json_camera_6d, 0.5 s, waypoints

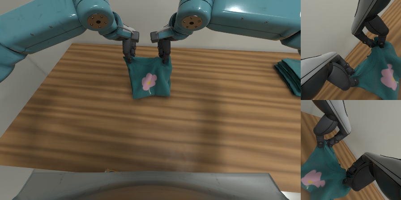R 49 -169 444, 0 53 85, -26 -82 51, 5, tips 16 27 124, 21 46 124, 5 46 125. L -74 -169 443, 0 53 85, -26 82 -51, 2, tips 16 -27 124, 21 -44 123, 4 -45 124. Base. Head 0 58. Camera 465, 0 -53 -85
{"right": {"position": [0.049, -0.169, 0.444], "rotation": [-0.966, 0.222, -0.133, -0.259, -0.821, 0.509], "gripper": 0.005, "thumb": [0.016, 0.027, 0.124], "index": [0.021, 0.046, 0.124], "middle": [0.005, 0.046, 0.125]}, "left": {"position": [-0.074, -0.169, 0.443], "rotation": [0.967, 0.218, -0.133, -0.255, 0.820, -0.512], "gripper": 0.002, "thumb": [0.016, -0.027, 0.124], "index": [0.021, -0.044, 0.123], "middle": [0.004, -0.045, 0.124]}, "base": [0.000, 0.000, 0.000], "head": [0.001, 1.014]}

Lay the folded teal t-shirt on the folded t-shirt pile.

{"right": {"position": [0.049, -0.164, 0.420], "rotation": [-0.966, 0.222, -0.133, -0.259, -0.820, 0.510], "gripper": 0.000, "thumb": [0.019, 0.061, 0.110], "index": [0.018, 0.026, 0.113], "middle": [0.005, 0.035, 0.118]}, "left": {"position": [-0.075, -0.165, 0.419], "rotation": [0.967, 0.218, -0.133, -0.255, 0.820, -0.512], "gripper": 0.000, "thumb": [0.019, -0.062, 0.110], "index": [0.018, -0.025, 0.113], "middle": [0.005, -0.036, 0.119]}, "base": [0.000, 0.000, 0.000], "head": [0.000, 1.014]}
